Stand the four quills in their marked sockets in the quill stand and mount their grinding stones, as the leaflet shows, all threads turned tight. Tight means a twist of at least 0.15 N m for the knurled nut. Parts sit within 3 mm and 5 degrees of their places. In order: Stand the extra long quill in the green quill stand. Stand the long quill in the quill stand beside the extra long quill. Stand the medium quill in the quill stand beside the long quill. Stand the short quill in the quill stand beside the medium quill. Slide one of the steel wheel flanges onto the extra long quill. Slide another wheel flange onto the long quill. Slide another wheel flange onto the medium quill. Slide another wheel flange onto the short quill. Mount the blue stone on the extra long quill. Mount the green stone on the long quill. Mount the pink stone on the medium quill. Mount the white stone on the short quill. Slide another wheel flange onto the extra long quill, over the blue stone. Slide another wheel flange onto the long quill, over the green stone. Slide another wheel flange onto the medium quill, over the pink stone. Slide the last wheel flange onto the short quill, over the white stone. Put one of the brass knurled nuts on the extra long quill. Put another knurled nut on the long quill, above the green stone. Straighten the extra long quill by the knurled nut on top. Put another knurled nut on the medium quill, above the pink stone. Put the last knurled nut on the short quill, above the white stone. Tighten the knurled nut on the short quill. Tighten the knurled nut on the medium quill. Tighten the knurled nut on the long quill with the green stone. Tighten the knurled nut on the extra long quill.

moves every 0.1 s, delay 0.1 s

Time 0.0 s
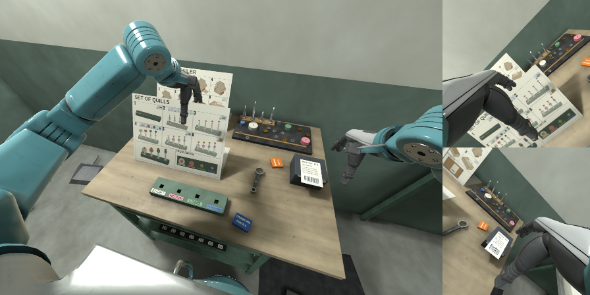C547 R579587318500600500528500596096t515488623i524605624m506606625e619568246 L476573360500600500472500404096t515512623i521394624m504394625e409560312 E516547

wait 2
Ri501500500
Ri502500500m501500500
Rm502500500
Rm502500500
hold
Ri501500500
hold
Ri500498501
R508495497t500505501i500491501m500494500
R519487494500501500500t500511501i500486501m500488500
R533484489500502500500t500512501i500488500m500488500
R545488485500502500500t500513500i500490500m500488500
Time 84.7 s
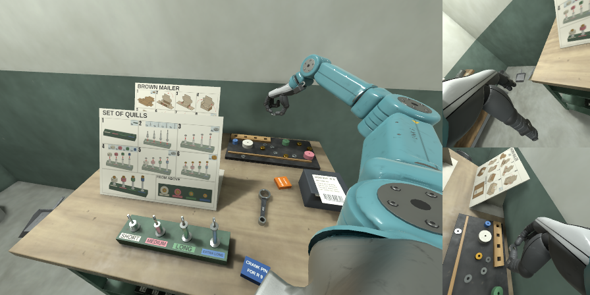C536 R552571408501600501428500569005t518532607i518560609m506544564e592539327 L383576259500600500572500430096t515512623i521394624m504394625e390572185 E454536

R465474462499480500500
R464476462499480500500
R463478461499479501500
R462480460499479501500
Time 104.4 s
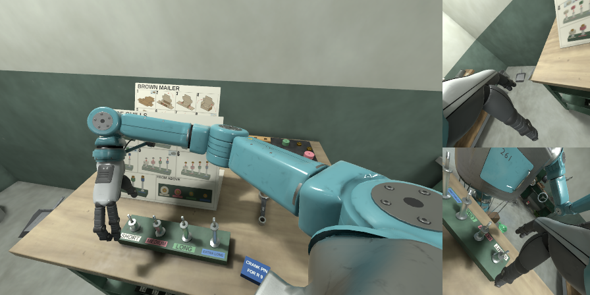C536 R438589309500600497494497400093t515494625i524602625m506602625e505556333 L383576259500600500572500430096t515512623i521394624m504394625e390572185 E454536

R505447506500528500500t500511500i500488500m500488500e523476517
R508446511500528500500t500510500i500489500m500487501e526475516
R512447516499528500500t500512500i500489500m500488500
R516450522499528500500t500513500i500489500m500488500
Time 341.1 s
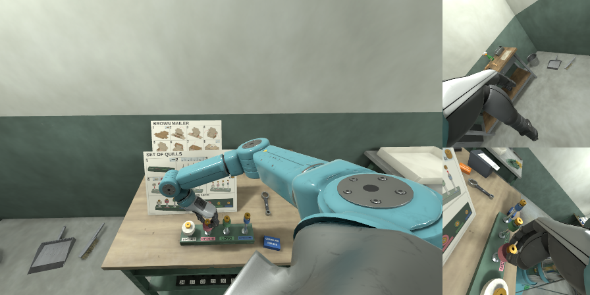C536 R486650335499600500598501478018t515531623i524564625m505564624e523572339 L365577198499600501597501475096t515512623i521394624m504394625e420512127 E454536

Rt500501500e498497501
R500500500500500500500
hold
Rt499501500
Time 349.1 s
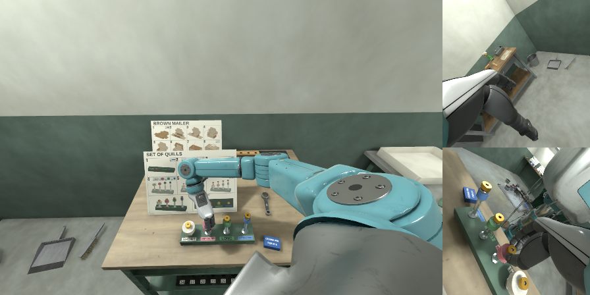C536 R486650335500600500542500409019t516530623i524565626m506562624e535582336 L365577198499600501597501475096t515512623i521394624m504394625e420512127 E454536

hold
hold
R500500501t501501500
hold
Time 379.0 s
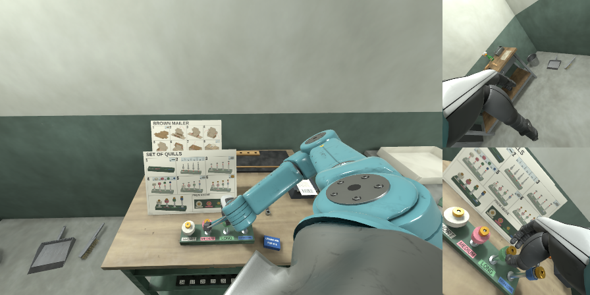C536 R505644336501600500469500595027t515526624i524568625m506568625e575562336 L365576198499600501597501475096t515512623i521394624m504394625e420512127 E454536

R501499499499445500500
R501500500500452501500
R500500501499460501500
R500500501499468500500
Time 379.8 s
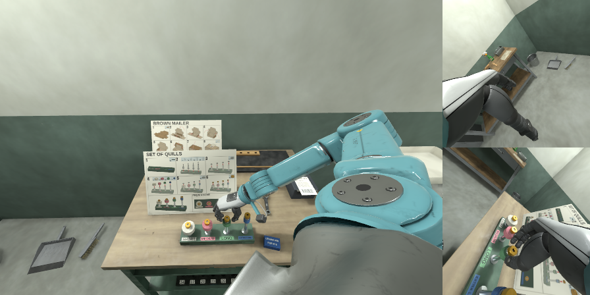C536 R505644336500600500401500511030t515524624i524569625m506569625e585550333 L365576198499600501597501475096t515512623i521394624m504394625e420512127 E454536

R500500501500481500500
R500500501500481500500
R500501499500479500500
R500500499500475500500
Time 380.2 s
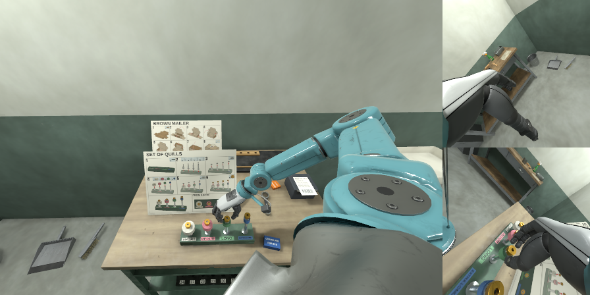C536 R505645336500600500401500484030t515524624i524569625m506569625e581550335 L365577198499600501597501475096t515512623i521394624m504394625e420512127 E454536

R500499499500472500500
R499499500499469500500
R499500499499464500500
R499500500500455500500
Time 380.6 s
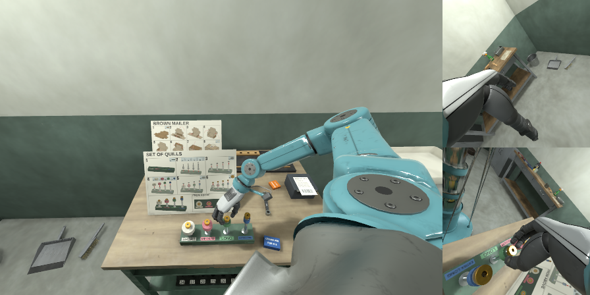C536 R505644336500600500417500444030t515524624i524569625m506569625e575552339 L365577198499600501597501475096t515512623i521394624m504394625e420512127 E454536

R500500500500447500500
R500500500500444500500
R500501500501444500500
R500501500501444499500
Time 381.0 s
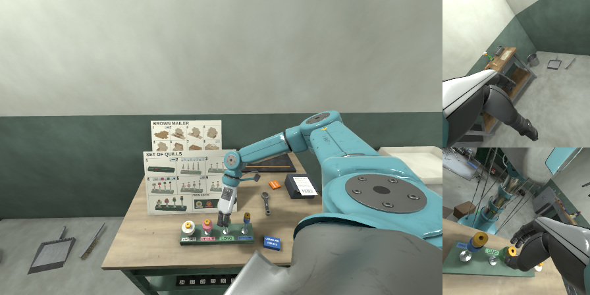C536 R505644336499600499479499402030t515524624i524569625m506569625e560557344 L365577198499600501597501475096t515512623i521394624m504394625e420512127 E454536

R500500501501450499500e462503507
R499500501501470499500
R500500501501489499500
hold
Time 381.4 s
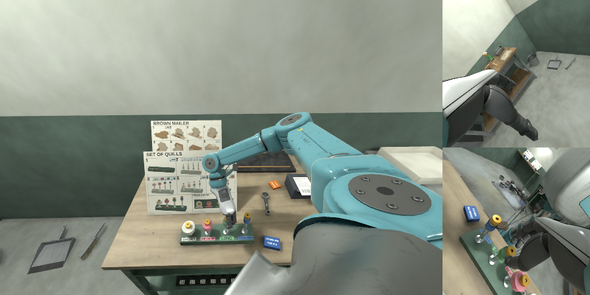C536 R505644336500600500535500406030t515524624i524569625m506569625e549558346 L365577198499600501597501475096t515512623i521394624m504394625e420512127 E454536

hold
hold
hold
Re502503499
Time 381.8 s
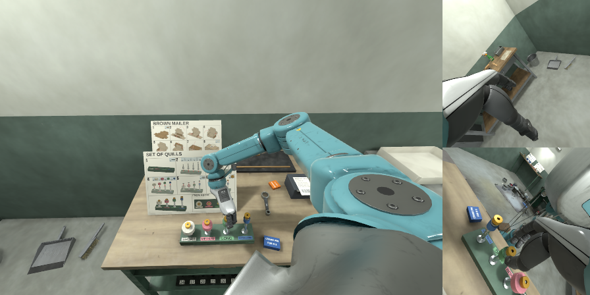C536 R505644336500600500536500407030t515524624i524569625m506569625e549558346 L365577198499600501597501475096t515512623i521394624m504394625e420512127 E454536

Re506510497
Re509516495
Re509517494
Re508517493
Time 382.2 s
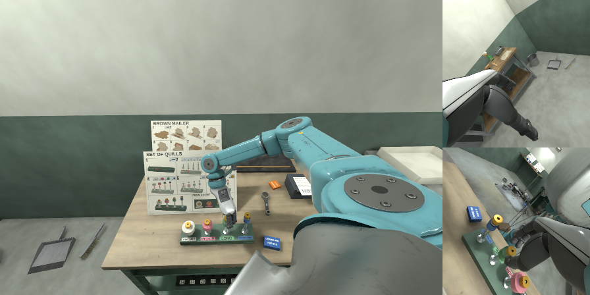C536 R505644336500600500536500407030t515524624i524569625m506569625e552563344 L365576198499600501597501475096t515512623i521394624m504394625e420512127 E454536

Re507517493
Re506517493
Re505518492
Re504518491
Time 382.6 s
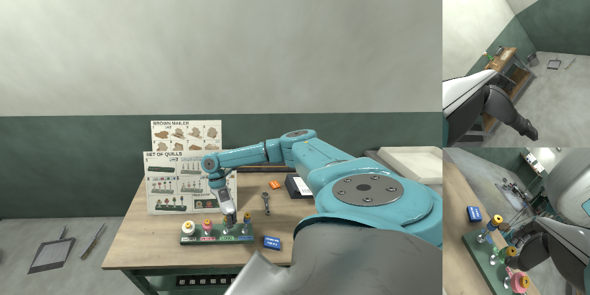C536 R505644336500600500536500407030t515524624i524569625m506569625e555570341 L365576198499600501597501475096t515512623i521394624m504394625e420512127 E454536

Re504518490
Re503519490
Re502519489
Re501520489
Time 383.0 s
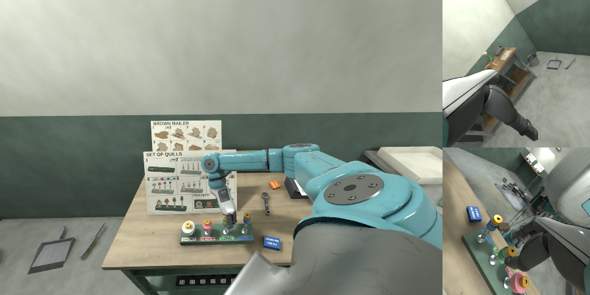C536 R505644336500600500536500407030t515524624i524569625m506569625e556579336 L365577198499600501597501475096t515512623i521394624m504394625e420512127 E454536

Re500516491
hold
hold
hold
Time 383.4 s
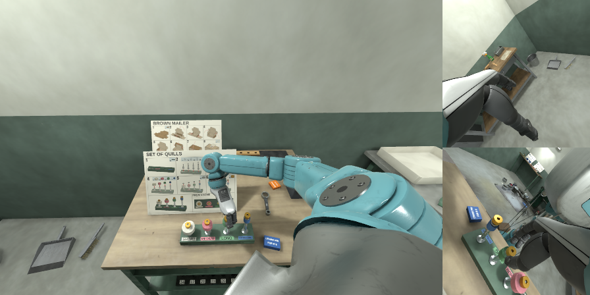C536 R505644336500600500536500407030t515524624i524569625m506569625e556582334 L365576198499600501597501475096t515512623i521394624m504394625e420512127 E454536

Rt500503500i500497500m500496500
R500500500500501500500t500504500i500496500m500495500
Ri500496500m500495500
R500500500500501500500t500504500i500495500m500495500
R500500500500502500500i500496500m500496500
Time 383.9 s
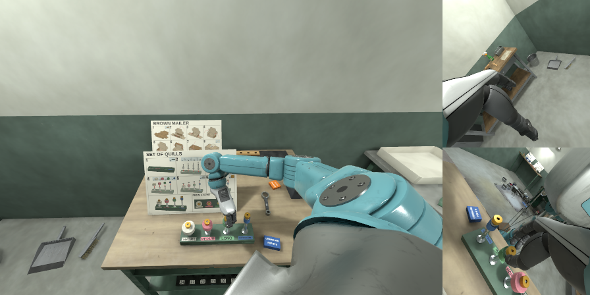C536 R505644336500600500535500406021t515528624i524565625m506564625e556582334 L365576198499600501597501475096t515512623i521394624m504394625e420512127 E454536

R500500500500507500500t500503500i500496500
R500501500500524500500t500501500i500499500
R500501500500543500500t501507498i500497499m500497498
R501500500500552501500t502512496i499495498m500495497
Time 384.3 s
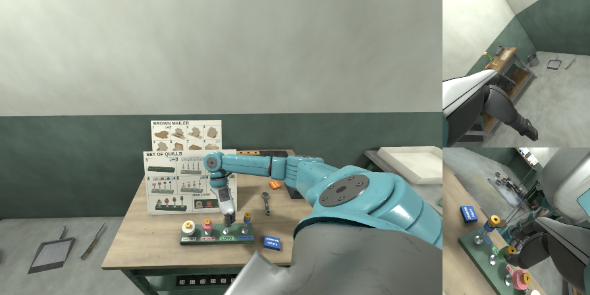C536 R505644336500600500511500401017t515529624i524561625m506561625e563581333 L365576198499600501597501475096t515512623i521394624m504394625e420512127 E454536

R501500500500554501500t502514496i499494498m499493497
R500499500500555500500t502514496i499494498m499493497
R500499500500555500500t502514496m500492497
R500500500500554501500t502515495i499492497m500492497
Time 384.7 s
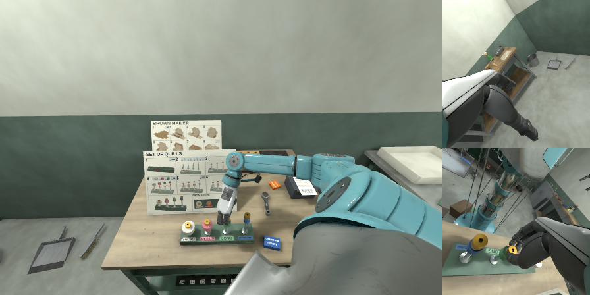C536 R505644336501600501436501423013t515532623i524560625m506560624e580574328 L365576198499600501597501475096t515512623i521394624m504394625e420512127 E454536

R500500500500553501500
R500500500500545501500
R500499500500536501500
R500499499500531501500e510491494
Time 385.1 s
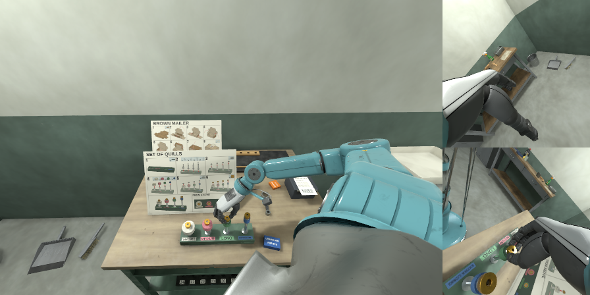C536 R505644336501600500403501476013t514532623i524560625m506560625e588563327 L365576198499600501597501475096t515512623i521394624m504394625e420512127 E454536

R499500497500532501500e514515480
R498500497500537501500e517539463
R500499500500542500500
R501500502500548500500
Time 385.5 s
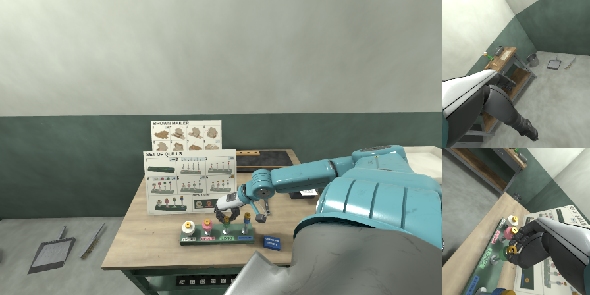C536 R504644335500600500403500524012t514533623i524560625m506560625e594568319 L365576198499600501597501475096t515512623i521394624m504394625e420512127 E454536

R501500502501552500500
R500499500501555499500t504515496
R499499500500555499500
R499499499500555500500
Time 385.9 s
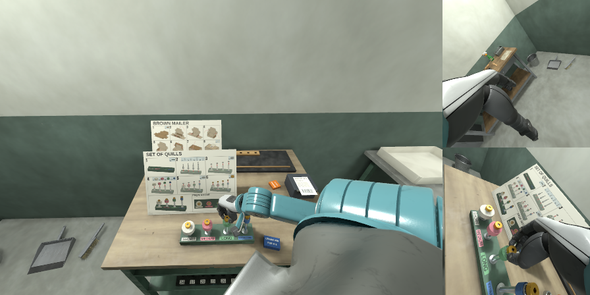C536 R505644336500600500453500589013t515533624i525560625m506560625e583602287 L365576198499600501597501475096t515512623i521394624m504394625e420512127 E454536

R499500499500552500500e438538467
R498499498500534499500t503513495i498493498m500493497
R497499498500514499500t503512496
Ri498493498m500494498
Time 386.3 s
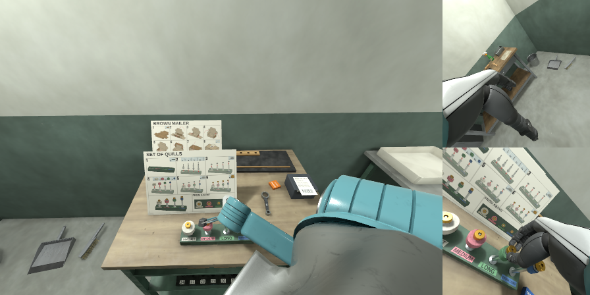C536 R505644336500600500512500599013t515533624i524561625m506560625e566613278 L365577198499600501597501475096t515512623i521394624m504394625e420512127 E454536

hold
hold
hold
R500500500500498500500t501506499i499496499m500497499
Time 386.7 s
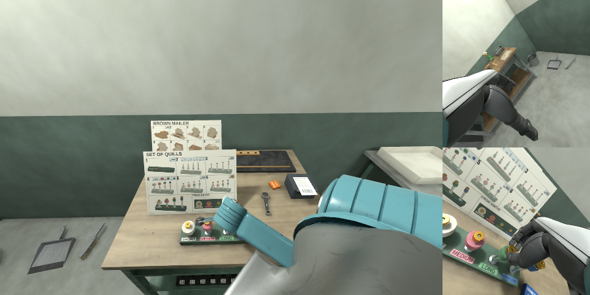C536 R505644336500600501513499599013t516532624i524561625m506560625e566613278 L365577198499600501597501475096t515512623i521394624m504394625e420512127 E454536

R500500500500497500500t500501500i500499500m500499500
R500500500499493500500t500499500i500501500m500501500
R499500500499486500500t500499500i500502500m500502500
R500500500500471500500t500499500i500502500m500503500
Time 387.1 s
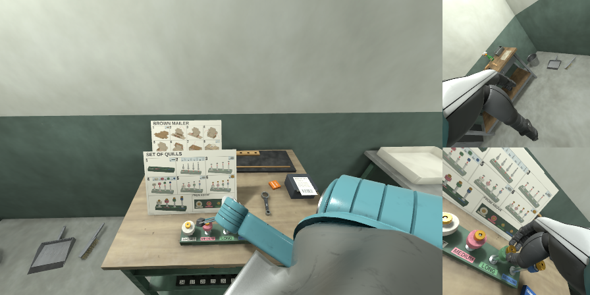C536 R505644336500600500507500600015t516531624i525562625m506560625e567612279 L365577198499600501597501475096t515512623i521394624m504394625e420512127 E454536

R501500500500456500500t500498500i500503500m500503500e553466530
R501500500500448501500m500503500
R500500500499446501500m500501500
R500500500499446501500m500502500
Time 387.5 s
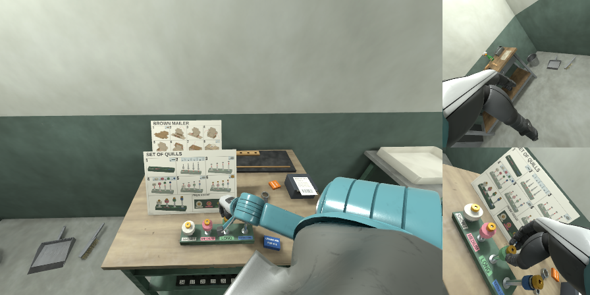C536 R505645336501600500444500583021t516529624i525565625m506564625e590594296 L365576198499600501597501475096t515512623i521394624m504394625e420512127 E454536

R499499500500448501500t500499500
R499499500500455501500i499501500
R500500500499462500500m500501500
R501500501499465500500
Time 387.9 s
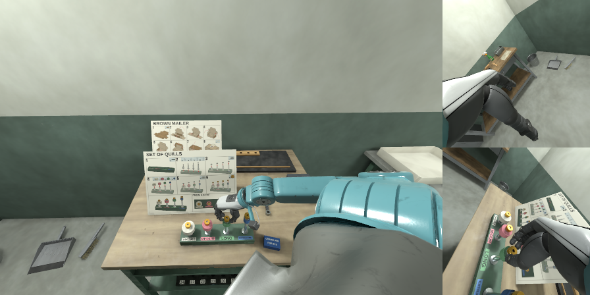C536 R504645335500600501406500533023t516528624i524566625m506566625e594573315 L365576198499600501597501475096t515512623i521394624m504394625e420512127 E454536

R502500503500468500500
R502499503500470500500
R500500501499469500500
R499500500499465500500
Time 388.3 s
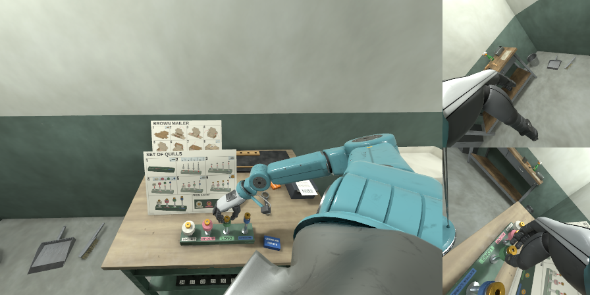C536 R505645336501600501402501480024t516528624i524566625m506566625e588563327 L365577198499600501597501475096t515512623i521394624m504394625e420512127 E454536

R499500499500456501500
R500499500500449501500
R500500500500447500500
R499500500500447499500
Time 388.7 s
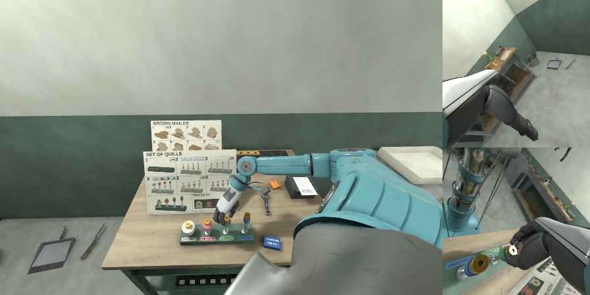C536 R505644336499600500435500424024t516528624i524566625m506566625e577576329 L365576198499600501597501475096t515512623i521394624m504394625e420512127 E454536

R499500500500446499500e456516513
R500500501501446499500
R500500501501447499500
R500501500501457499500
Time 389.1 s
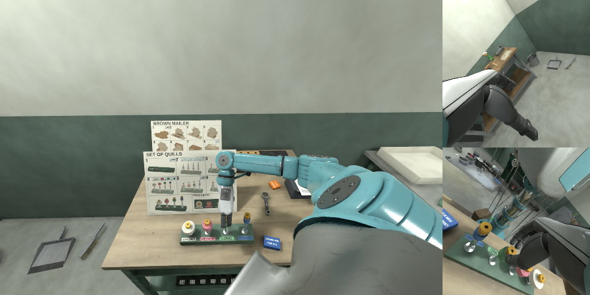C536 R505644336499600499498499400024t516528624i524566625m506566625e564581333 L365577198499600500597501475096t515512623i521394624m504394625e420512127 E454536

R500500500501477499500
hold
R501501501
hold
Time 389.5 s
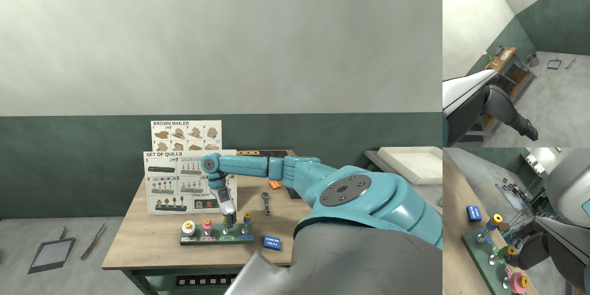C536 R505644336500600500537500407024t516528624i524566625m506566625e556583334 L365577198499600501597501475096t515512623i521394624m504394625e420512127 E454536

R500500500500500500500
R500500500t499505500i500495500m500495500
R500500500500501500500
R500500500500502500500i500495500m500495500
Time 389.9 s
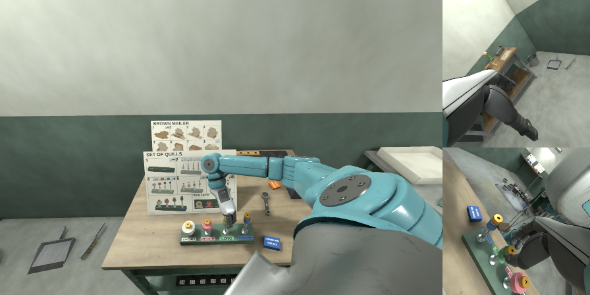C536 R505645336500600500536500407018t515530624i524563626m506563625e556583334 L365577198499600501597501475096t515512623i521394624m504394625e420512127 E454536

R500500500500503500500t500503499i500499499m500499499
R500501500500513500500t501510497i499496498m500497498
R501501500500533500500t502516495i499493498m500494497
R501500500500548500500t502516495i499492498m500493497
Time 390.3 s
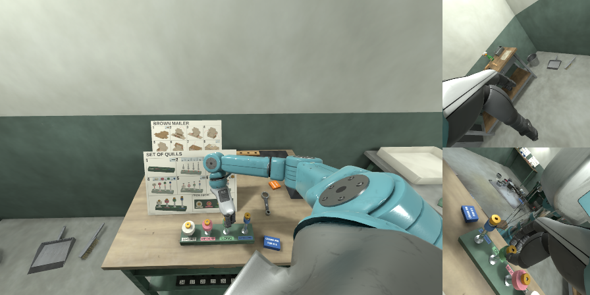C536 R505645336500600500513500401015t514532624i524562625m506562625e560582333 L365577198499600501597501475096t515512623i521394624m504394625e420512127 E454536

R501500500500553500500t503516495i499491498m499492497e541486492
R500500500500555500500
R500500500500555500500t503516495i498491497
R500500500500555501500
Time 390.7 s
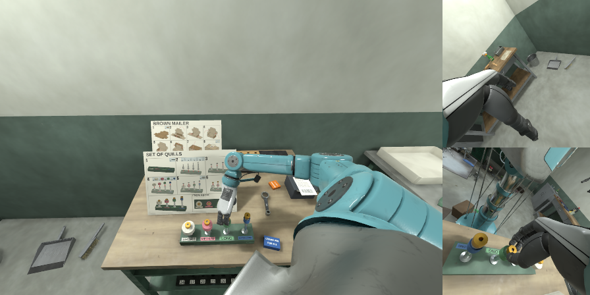C536 R505645336501600500439501421013t514533624i524561625m506560624e577575329 L365577198499600501597501475096t515512623i521394624m504394625e420512127 E454536

R500500500500555501500
R500500500500550501500
R500500500500540501500
R500500499500532501500t503515495i499492497m500494498
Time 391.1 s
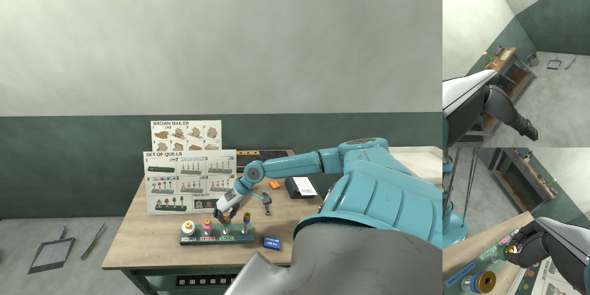C536 R505645336501600500402501480013t514532624i523561625m506560624e588562328 L365577198499600501597501475096t515512623i521394624m504394625e420512127 E454536

R499500498500529501500e509495494
R499500497500531500500e513515482
R499500498500536500500
R500500501500540500500e514550455
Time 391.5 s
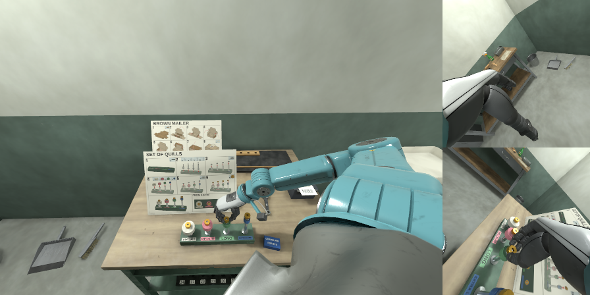C536 R505645335500600500403501526013t515533624i524561625m506560625e593566321 L365577198499600501597501475096t515512623i521394624m504394625e420512127 E454536

R500500502500546500500
R501500502501552500500
R501500501501555500500
R500500500500555500500
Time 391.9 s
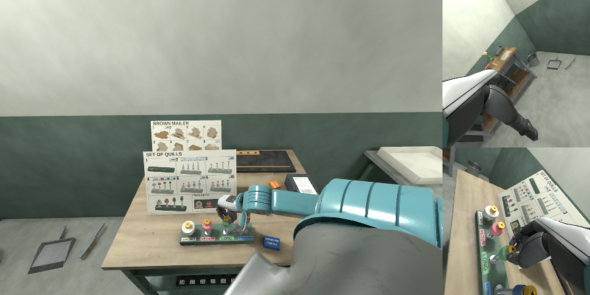C536 R505645336499600500445500583013t515533624i524561625m506560625e589594295 L365577198499600501597501475096t515512623i521394624m504394625e420512127 E454536

R499500499500555499500e444553458
R499500499500552499500
R498500499500535499500
R498500498
